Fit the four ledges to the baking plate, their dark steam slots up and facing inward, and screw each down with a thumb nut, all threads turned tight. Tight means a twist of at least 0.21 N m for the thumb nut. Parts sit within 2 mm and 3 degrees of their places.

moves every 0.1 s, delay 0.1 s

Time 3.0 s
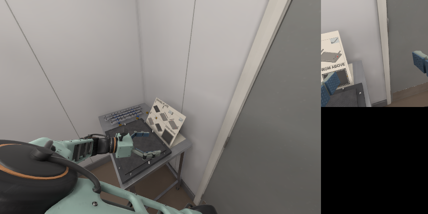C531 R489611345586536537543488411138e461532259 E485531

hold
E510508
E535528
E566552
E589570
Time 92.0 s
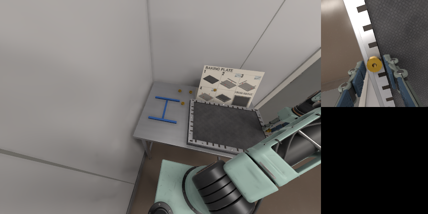C553 R674659327500600500400500503039e609549283 E512552

R501500500500444500500
R500500501501443500500
R500500500501443500500
R500500500500448500500
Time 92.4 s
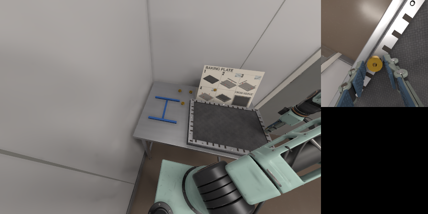C553 R674659327500600500424500435039e611550279 E512552

R499501500500468501500
R499501500500488501500
hold
hold
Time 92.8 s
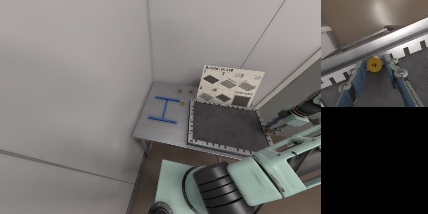C553 R674659327499600500465500406039e613551276 E512552

R501499500500501499461
R501499500
R500500500500500500500
hold
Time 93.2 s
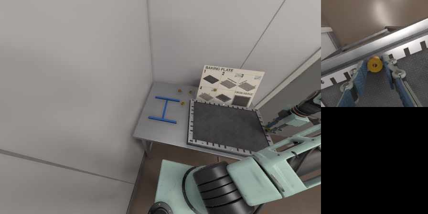C553 R674658327500600500465500406027e613551276 E512552

hold
hold
R500501501500504500500
R500501500500524500500
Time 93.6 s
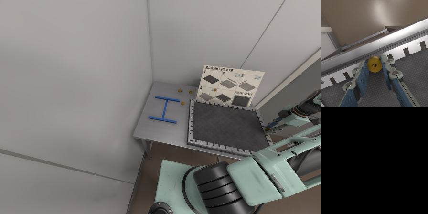C553 R674658327500600500464500407027e613551277 E512552

R500501500500545500500
R500501500500554500500
R500501500500556500500
R500501500500558500500
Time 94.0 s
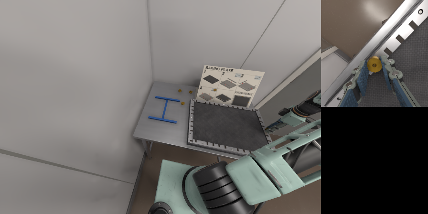C553 R674658327500600500421500439027e611550280 E512552

R500501500500557500500
R500501500499557500500
R500501500499557500500
R500501500499557500500
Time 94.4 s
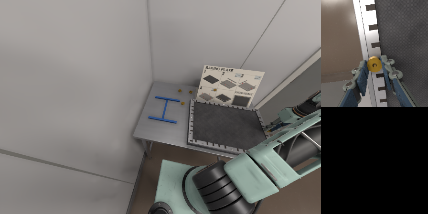C553 R674658327500600500405500530027e607548286 E512552

R500501500499557500500
R500501500499556499500
R500501500499558499500
R500501500499558500500
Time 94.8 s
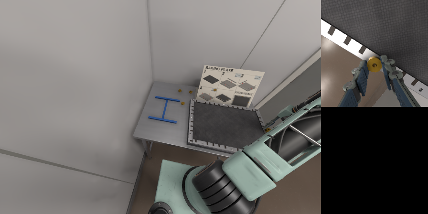C553 R674659327500600501461499592027e604548292 E512552

R500501500499556500500
R500501500499556500500e495502510
R500501500499557500500
R500501500499557500500
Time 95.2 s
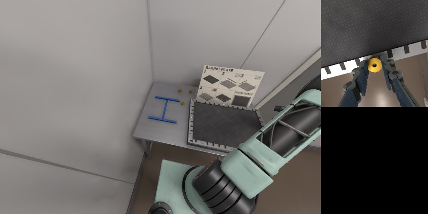C553 R674659327500600501543499590027e602549297 E512552

R500501500499557500500
R500501500499557500500
R500500500499557500500
R500500500499557500500
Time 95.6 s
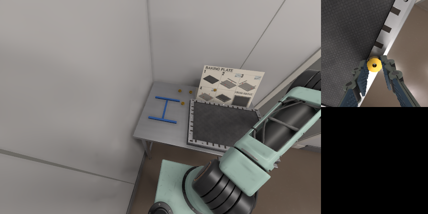C553 R674659327500600501596500527027e598551302 E512552

R500500500499556500500
R500500500499557500500
R500500500499557500500
R500500500500557500500
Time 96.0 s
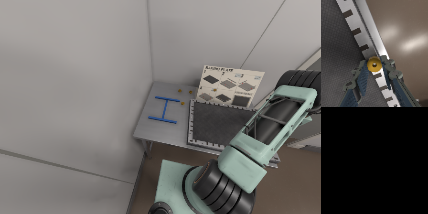C553 R674659327500600500584500445027e596554307 E512552

R500500500500553500500
R500500500499534500500
hold
R500500500500502500500
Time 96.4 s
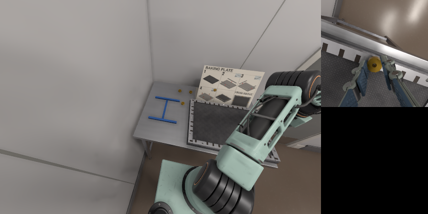C553 R674659327500600500536500407027e594556310 E512552

hold
R500500500500500500512
hold
hold
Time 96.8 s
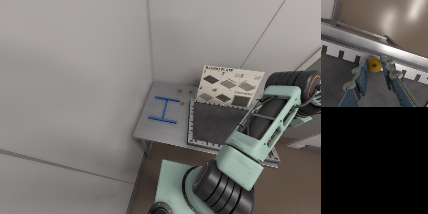C553 R674659327500600500536500407029e594556310 E512552

hold
R500500500500496500500
R500500500500476500500
R500500500500456500500
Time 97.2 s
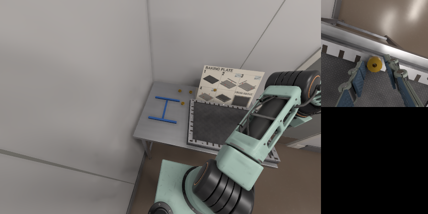C553 R674659327500600500538500408039e594556310 E512552

R500500500500445500500
R500500500500444500500
R500500500500443501500
R500500500500443501500
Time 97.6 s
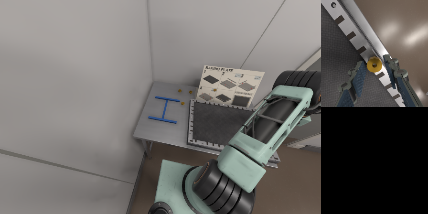C553 R674659327500600500594500467039e597552305 E512552

R500500500500444500500
R500500500500443500500
R500500500500444500500
R500500499501443501500
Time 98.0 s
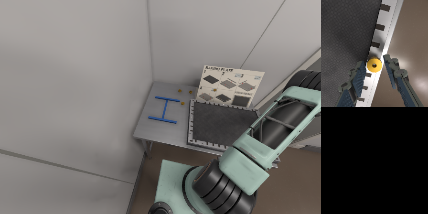C553 R674659327500600500592500539039e599551301 E512552

R500500499500444501500
R501500500500445500500
R500500501501444500500
R500500500500443501500
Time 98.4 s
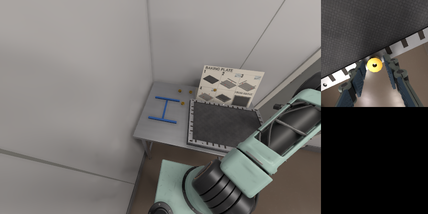C553 R674659327500600500521500598039e603549294 E512552

R500500499500444501500
R499500500500444500500
R500500500501443500500
R500500500500443501500
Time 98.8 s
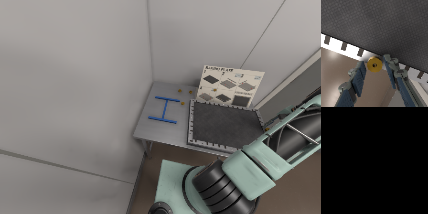C553 R674659327500600500441500581039e606548289 E512552

R500501500500444501500
R500500500500444500500
R500500500501444500500
R500500500500443500500
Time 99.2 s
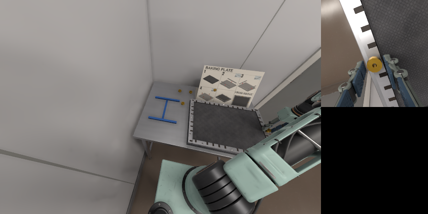C553 R674659327500600500400500509039e609549284 E512552

R500500500500444500500
R500500500500444501500
R500500500500445501500
R500500500501448500500
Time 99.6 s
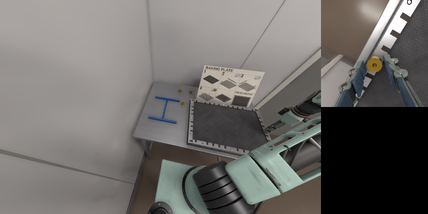C553 R674659326500600500427500432039e612550279 E512552

R500500500501467500500
R500500500500488500500
hold
hold
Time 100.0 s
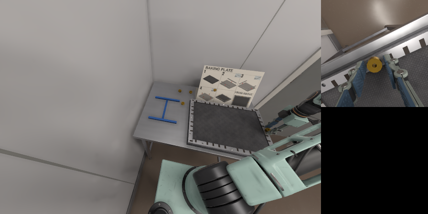C553 R674659327500600500460500408039e613551277 E512552

R500500499500501500461
hold
R500500500
hold
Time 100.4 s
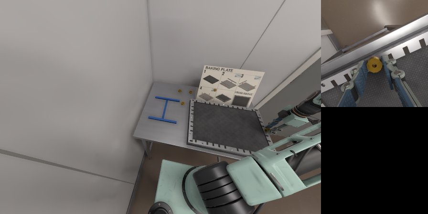C553 R674659327500600500460500408027e612551277 E512552

hold
hold
R500500500500504500500
R500500500500524500500
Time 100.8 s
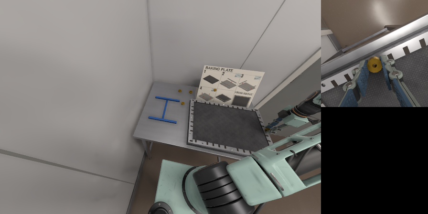C553 R674659327500600500459500409027e612551277 E512552

R500501500500545500500e496498507
R500501500500555500500
R500501500500557500500
R500501501499557500500
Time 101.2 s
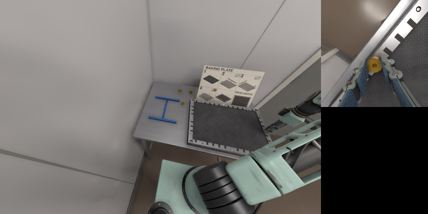C553 R674659327500600501412500452027e610549281 E512552

R500501501499557500500
R500501500499557499500
R500501500499556499500
R500500500500556500500
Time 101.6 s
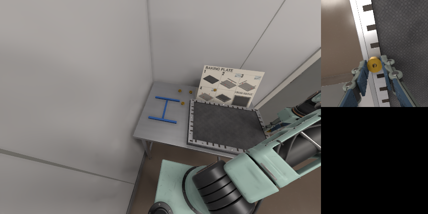C553 R674659327500600500403500525027e608549285 E512552

R500500500500557500500
R500500500499557500500
R500500500499556500500
R500500500499557499500
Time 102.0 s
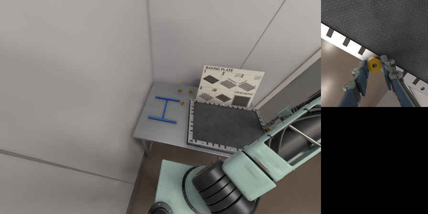C553 R674659327500600501464499593027e604549292 E512552

R500500500499557499500
R501500500499556500500
R501500500499556500500
R500500500499556500500
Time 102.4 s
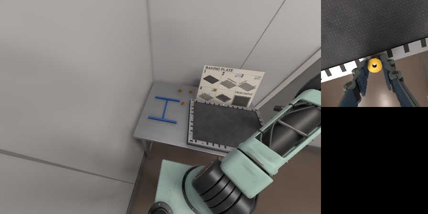C553 R674659327500600501546499589027e601550298 E512552

R500500500499557500500
R500500500499556500500
R500500500499556500500
R500500500499557500500
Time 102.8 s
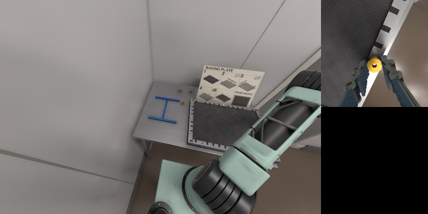C553 R674659327500600501597500525027e598551303 E512552

R500500500499557500500
R500500500499557500500
R500500500499556500500
R500500500499556500500
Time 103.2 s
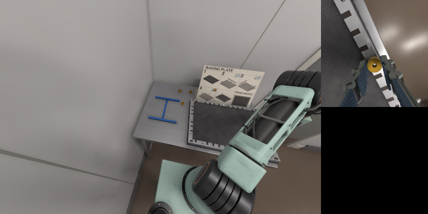C553 R674659327500600501583500444027e595554308 E512552

R500500500499553500500
R500500500499534500500
hold
hold
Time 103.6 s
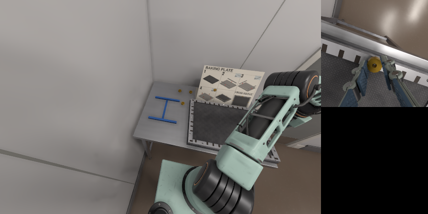C553 R674660327500600500535500406027e594556310 E512552

R500500500500500500500
hold
R500500500500500500512
hold
hold
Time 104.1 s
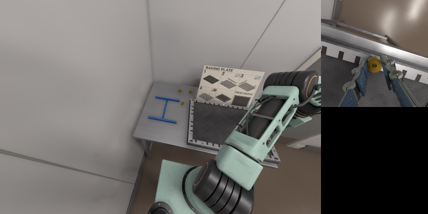C553 R674659327500600500535500406035e594556310 E512552

hold
R500500500500496500500
R500500500500476500500
R500499500500455500500
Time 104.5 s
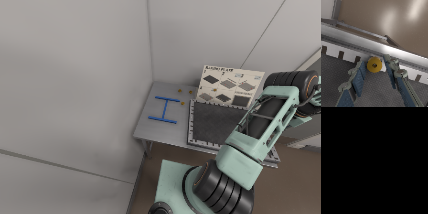C553 R674660327500600500537500407039e594556310 E512552

R500499499500446500500
R500499500500443500500
R500500500500443500500
R500500500500443500500
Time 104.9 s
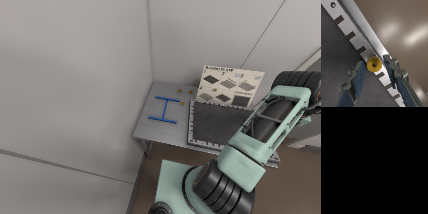C553 R674659327500600500590500457039e596553306 E512552

R500500499500443501500
R500500500500443501500
R500500500500443500500
R500500500500442500500
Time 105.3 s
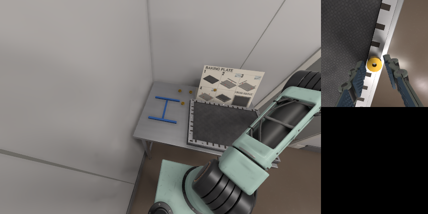C553 R674659327500600500587500550039e599550300 E512552

R500500500500443501500
R500500500500443501500
R500500500501443500500
R500500500501444500500e509497483
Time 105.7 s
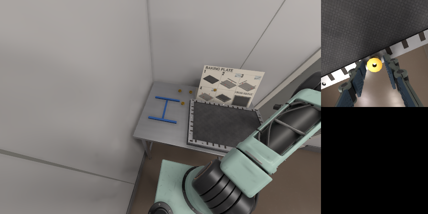C553 R674659327500600500529500596039e602550296 E512552

R500500500500443501500
R500500500500443501500
R500500500500442500500
R500500500500442500500
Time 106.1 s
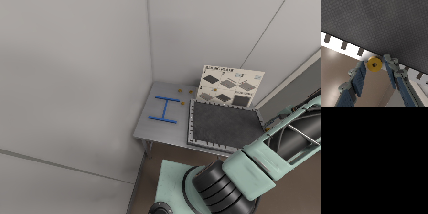C553 R674659327500600500438500579039e606548289 E512552

R500500500500443501500
R500501500500444501500
R500501500501443500500
R500500500501447500500
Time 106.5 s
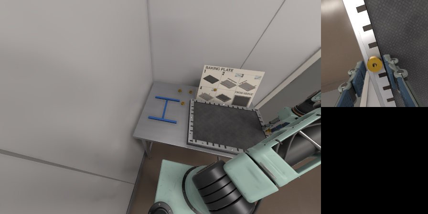C553 R674659327500600500401500515039e608549285 E512552

R500499500500467500500
hold
hold
hold
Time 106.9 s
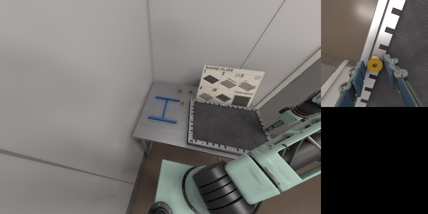C553 R674659327500600500406500465039e610549281 E512552

R500500500500500500461
hold
hold
hold
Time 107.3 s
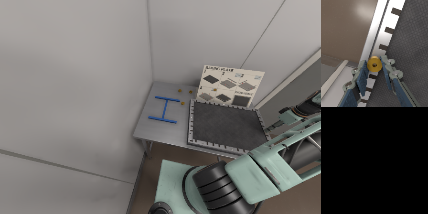C553 R674659327500600500406500465027e610549282 E512552

hold
hold
R500500500500513500500
R500501500500536500500
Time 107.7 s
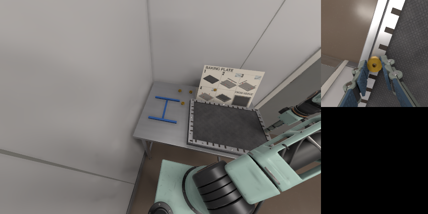C553 R674659327500600500406500467027e610549282 E512552

R500501500500551500500
R500501500500556500500
R500501500500557500500
R500501500499558500500
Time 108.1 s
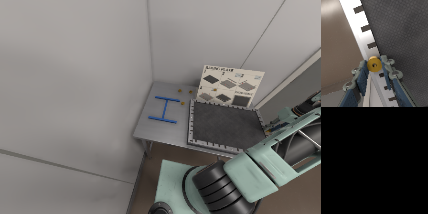C553 R674659327500600501413500550027e607548287 E512552

R500501500499557500500
R500501500499557500500
R500501500499557499500
R500501500499556499500
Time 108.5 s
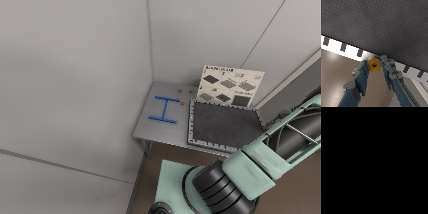C553 R674659327500600501471499596027e605549291 E512552

R500501500499556500500
R500501500499556500500
R500501500499558500500
R500501500499557500500
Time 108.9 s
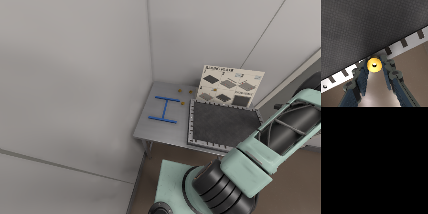C553 R674659327500600501562499579027e601550298 E512552

R500500500499557500500
R500500500499557500500
R500500500499556500500
R500500500499557500500
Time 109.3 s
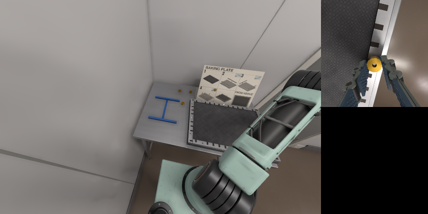C553 R674659327500600501599500516027e598551302 E512552

R500500500499557500500
R500500500499557500500
R500500500499557500500
R500500500499558500500
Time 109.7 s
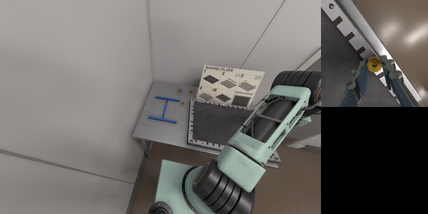C553 R674659327500600501577500436027e596554307 E512552

R501500500499544500500
R501500500499522500500
hold
hold
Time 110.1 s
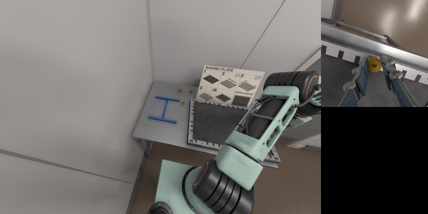C553 R674659327500600500535500406027e594557310 E512552

R500500500500500500512
hold
R500500500
hold
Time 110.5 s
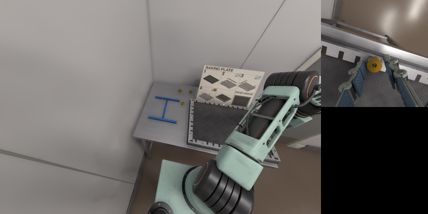C553 R674659327500600501535501406039e594556310 E512552

R500500500500496500500
R500500500500476500500
R500500500500454500500
R500500500500445500500
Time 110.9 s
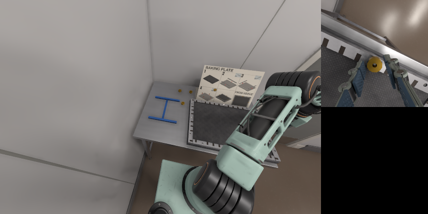C553 R674659327500600500557500418039e595556310 E512552

R500500500500443500500
R500500500500442500500
R500500500500443500500
R500499499500443501500
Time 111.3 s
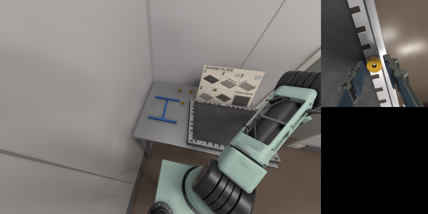C553 R674659327500600500600500500039e597552304 E512552

R500500500500444501500
R500500500501443500500
R500500500501443500500
R500500500500443501500
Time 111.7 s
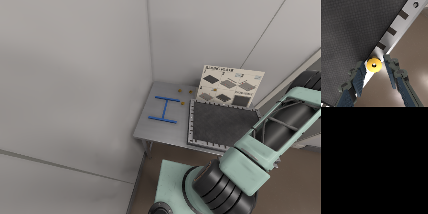C553 R674659327500600500566500575039e600550299 E512552

R500500500500443501500
R500500500500443500500
R500500499500443500500
R499500500500443501500
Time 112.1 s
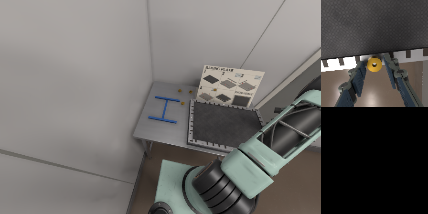C553 R674659327500600500486500599039e603549294 E512552

R500500500500444501500
R500500500501442501500e510499483
R500500500501443500500
R500500500500443500500
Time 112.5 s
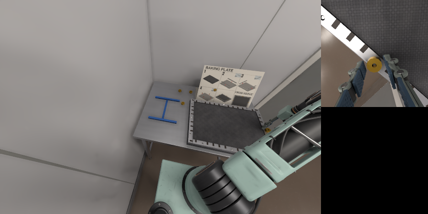C553 R674660327500600500416500555039e607549287 E512552

R500500500500443500500
R500501500500444501500
R500501499500447501500
R500500500500467500500
